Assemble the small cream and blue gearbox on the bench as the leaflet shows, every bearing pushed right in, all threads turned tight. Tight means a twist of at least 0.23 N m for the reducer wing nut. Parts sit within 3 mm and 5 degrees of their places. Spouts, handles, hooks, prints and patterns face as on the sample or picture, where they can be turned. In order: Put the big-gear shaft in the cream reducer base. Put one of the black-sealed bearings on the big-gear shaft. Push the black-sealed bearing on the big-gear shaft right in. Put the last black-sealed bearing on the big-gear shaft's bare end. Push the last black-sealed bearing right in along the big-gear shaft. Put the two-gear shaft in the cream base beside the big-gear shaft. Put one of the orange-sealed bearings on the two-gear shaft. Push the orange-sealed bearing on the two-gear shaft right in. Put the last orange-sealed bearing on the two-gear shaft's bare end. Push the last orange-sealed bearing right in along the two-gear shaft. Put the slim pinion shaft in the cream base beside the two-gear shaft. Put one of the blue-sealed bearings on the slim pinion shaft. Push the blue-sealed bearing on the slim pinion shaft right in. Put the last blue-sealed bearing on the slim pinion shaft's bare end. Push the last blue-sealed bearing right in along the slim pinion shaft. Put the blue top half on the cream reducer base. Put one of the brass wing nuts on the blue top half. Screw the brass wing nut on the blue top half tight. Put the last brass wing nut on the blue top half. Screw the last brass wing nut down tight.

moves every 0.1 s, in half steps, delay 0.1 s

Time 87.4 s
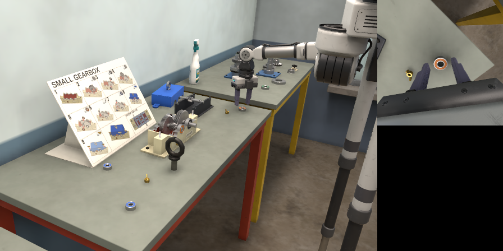C523 R565638631500600500591500542048e640561582

R498524500
R500522500
R502512500
hold
R500500500
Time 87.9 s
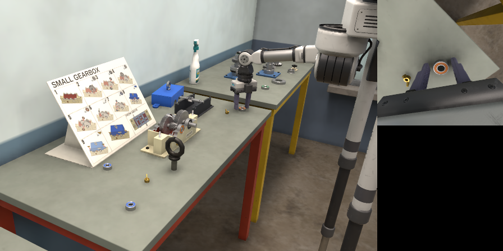C523 R565642631501600500591499542048e639563583

hold
R500500500500500500497
R500500500500500500496
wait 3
R500500500500500500497
hold
R500500500500500500497
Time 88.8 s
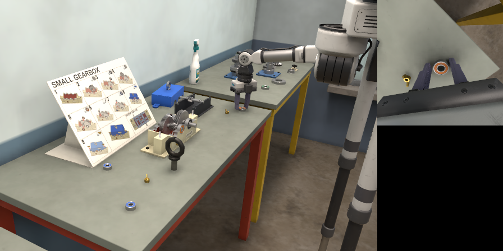C523 R565642631501600500591499542041e639563583

hold
R500500500500500500497
hold
R500500500500500500497
hold
hold
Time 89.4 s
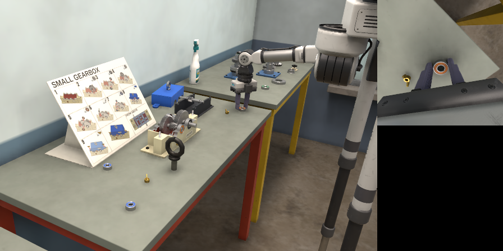C523 R565642631501600500591499542033e639563583

R500498500
R500488500
R498474500
R485454491e495472503
R466438484500496500500e489462506
R438430470500492500500e471460513
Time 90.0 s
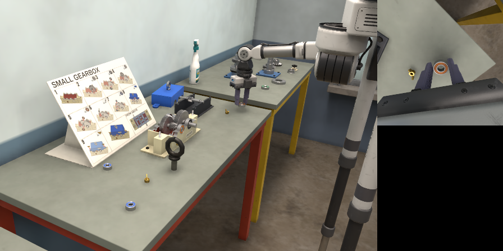C523 R561633629501600500590499543033e638558583

R416432458500488500500e452466518
R400436449500482500500e439472519
R397448440498478500500e434480518
R396462434498478500500e430480516
R397472428500478500500e426482513
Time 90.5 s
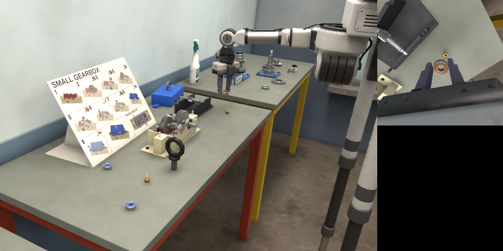C523 R536618615501600500582499557033e622551588

R400482423500478500500e423490510
R401488419500478502500e426496507
R402494415500478502500e420500504
R404498413500478500500e413502500
R406500414500478500500e407504495
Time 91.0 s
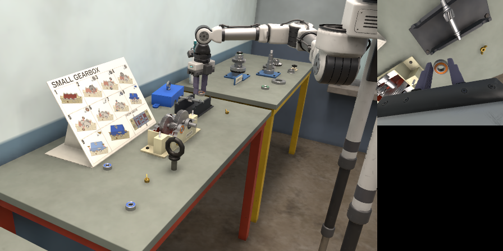C523 R510615592501600501568499573033e600549589

R407500412500478502500e410502490
R410500406500478502500e410500483
R414498403500478500500e408504479
R421498400500480500500e413506476
R427504399498482502500e414502470
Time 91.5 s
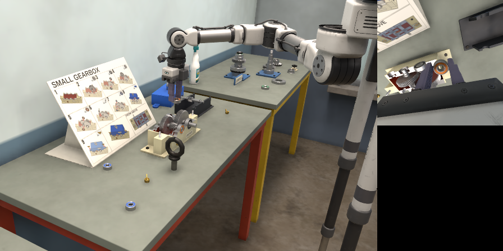C523 R486615566501600501552499585033e575550584

R439520409498488502500
R453530426500492500500
R473536456
R491538484
R498532498
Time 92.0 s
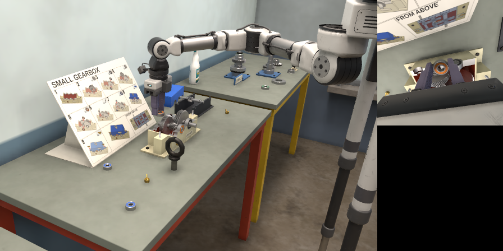C523 R476623550501600500546499589033e562555578

R500524500
R498518502e502504500
R497516504e496502501
R498518502e496506501
R500520500
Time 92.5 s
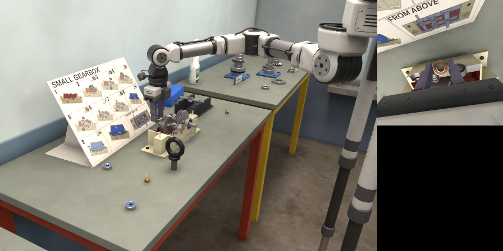C523 R475628550501600500546499589034e561557578

R505518497
R509514496
R511510496
R509506496
R498496491500500500500
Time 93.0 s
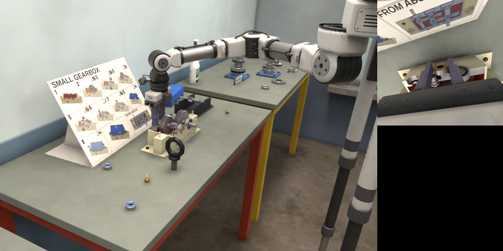C523 R477632550500600501546499589033e562559579

R488488488
R483482483
R486484479
R492490486
hold
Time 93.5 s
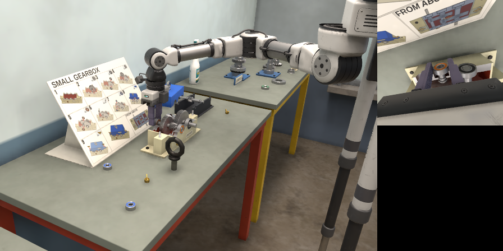C523 R474629545500600500546499589033e558558577

hold
hold
R503500496500500500490
R507498495500500500490
R507498495500500500490
R507500495
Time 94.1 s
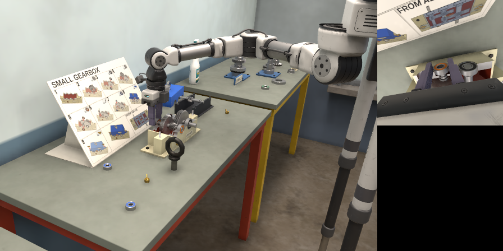C523 R475628545500600501546499589033e559558577

R509500496
R509500496
hold
hold
R505500497498500498510
R505500497498500498506
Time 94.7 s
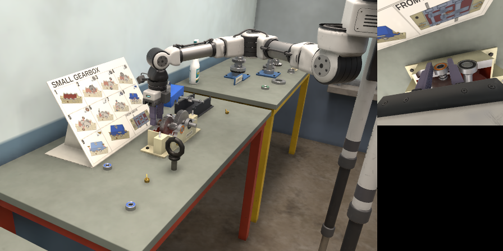C523 R475628545500600501546499589032e560558577

R503500496
R502500498
hold
R498500498498500498500
R491502504494500489500e476500485
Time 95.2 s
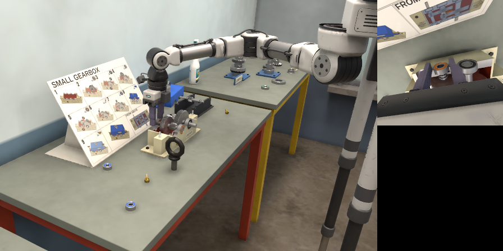C523 R475628544501600500546499589038e559558577

R482504509489500482500e462502477
R487504506492500486500
R496502501
hold
hold
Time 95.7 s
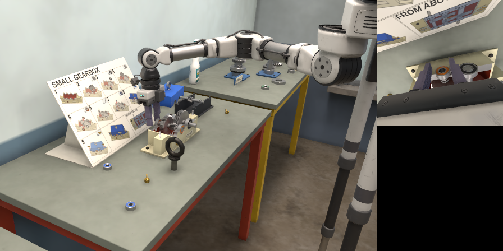C523 R473629546510599496546499589038e554558574

hold
hold
hold
hold
R498502502
hold
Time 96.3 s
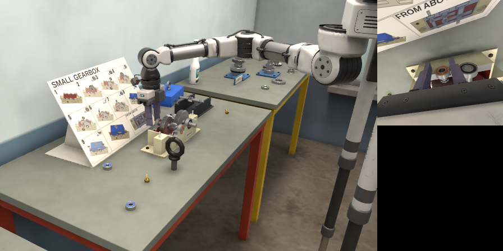C523 R473629546510599496546499589038e554558574

R500500500
hold
R500500500500500500472
R502500500
R502500498
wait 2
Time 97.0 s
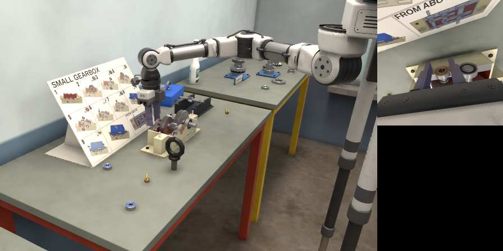C523 R473629546510599496546499589023e554558574

R502500498
R507500497
R511500496
R514502492
R518502489
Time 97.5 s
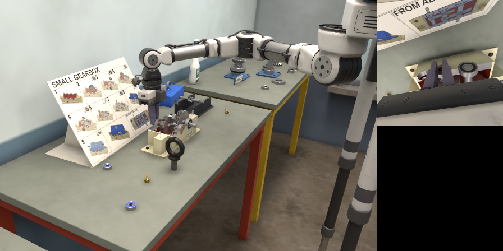C523 R474629545509600496546499589010e556558575

R523504486
R527504485
R530506481
R532506481
R534508480
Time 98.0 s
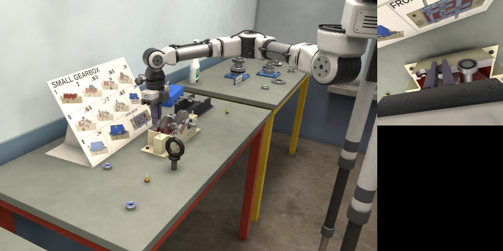C523 R476629544506600497547500588010e558558577

hold
hold
R514504490
R498502500e476500485
R494502501
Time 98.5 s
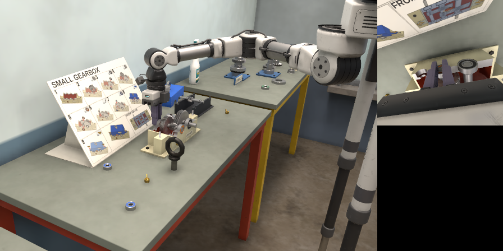C523 R476629544506600497547500589010e557558576

hold
hold
hold
R498486502498500500512
R495472503
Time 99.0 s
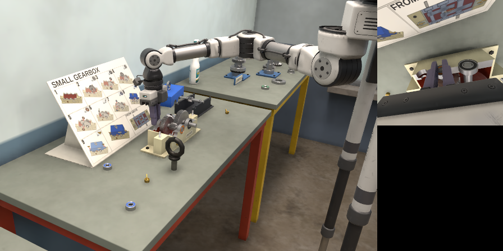C523 R475629544510599496546499589010e556558575

R497458514500500500500
R507452528
R526458560502500500500e535474521
R544472590502500502500e563480534
R558484606501500504500e576486538
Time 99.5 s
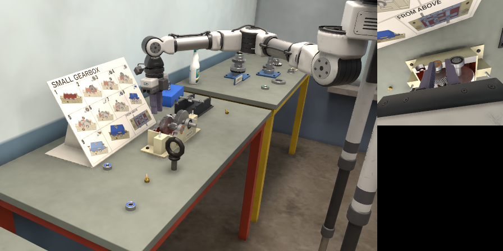C523 R478618554509600496546499589022e563553579

R561492611503500505500e583492536
R563496611503500505500e576496530
R563498611503500505500e577496524
R563498611503500505500e572498519
R563500611503500505500e564502516
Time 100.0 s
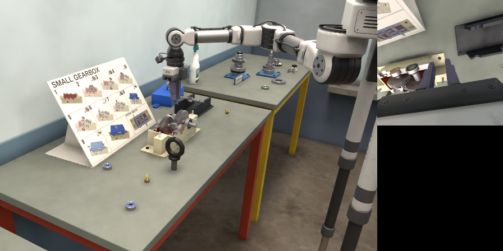C523 R494616584504600498546500589022e585551587

R563500611503500505500e563500512
R561506609e551504507
R555518598502500502500e542516506
R544526581e528514503
R526534547502500500500e515516505
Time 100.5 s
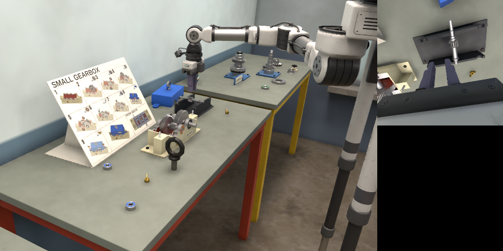C523 R510619613501600499546501589022e597554589

R509530518
R501518504
hold
hold
hold
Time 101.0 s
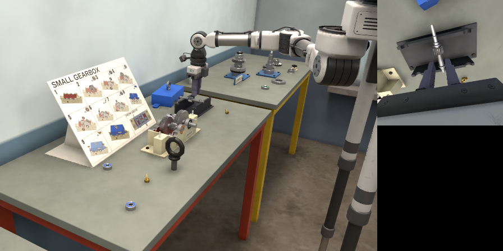C523 R512624617501600500546500589022e598556589

hold
R500516500e500498500
R500530500
R500538500
R500536500
R500520500
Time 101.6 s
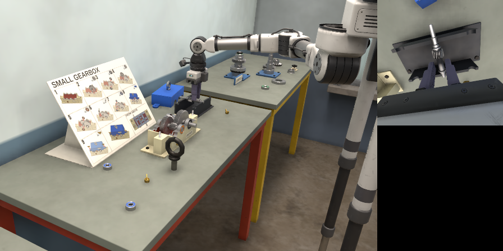C523 R512631617501600500546500589022e597559589

R500506500
hold
hold
R500500500500500500477
hold
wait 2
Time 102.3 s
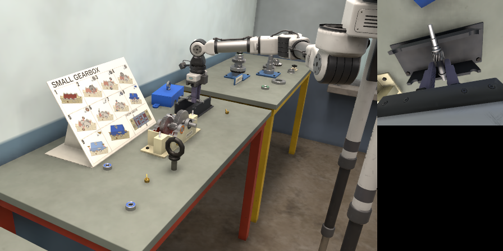C523 R512632617501600500546500589013e597559589

hold
hold
R500492500
R500480500
R499456494
R497432485
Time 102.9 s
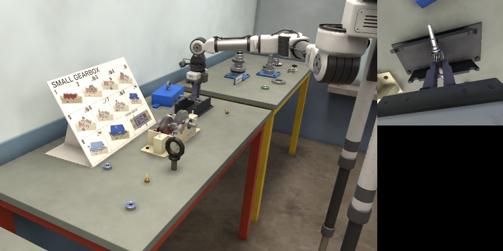C523 R512627616501600500546500589012e598557589

R489422461e502458500
R478426431e500454498
R469442403e494464497
R464464388e482480497
R461480383e474484495
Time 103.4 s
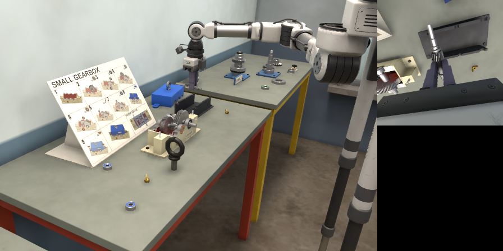C523 R506611597501600500546499589012e596548589

R461490381e462490495
R461496379e456496494
R461498379e451494491
R463500379e445496488
R461498379e440500485
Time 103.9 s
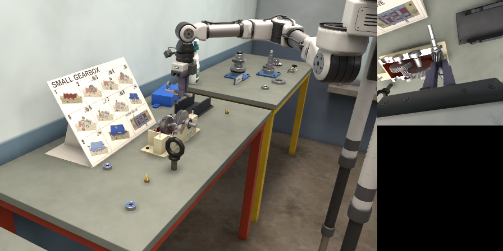C523 R496609564501600501546499589012e584546587

R461500379e431496479
R461502381e425498474
R462510385e424502470
R465524392500500502500e429512468
R474542418e444520473
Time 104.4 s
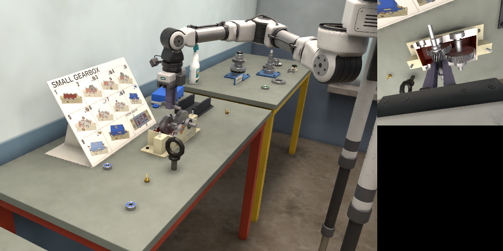C523 R486612532500600501546499589012e564546579

R488556457e470528486
R496556487e489530496
R498544500e496526499
R500526502e498516500
R500510500e500504500
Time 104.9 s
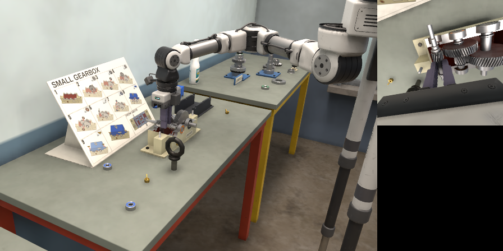C523 R484624526500600501546499589012e559553577

hold
hold
hold
hold
R500508502
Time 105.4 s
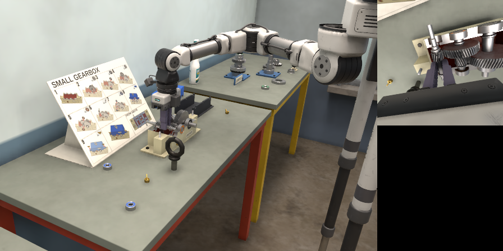C523 R484625526500600501546499589012e559553577

R500518502
R502522502500502500500
R500520502
R500510500500500500500
R500502500
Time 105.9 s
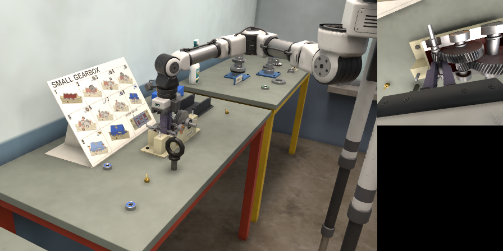C523 R485629527500600501547499588012e559556577

hold
hold
R500502500500500500510
R500502500500500500507
hold
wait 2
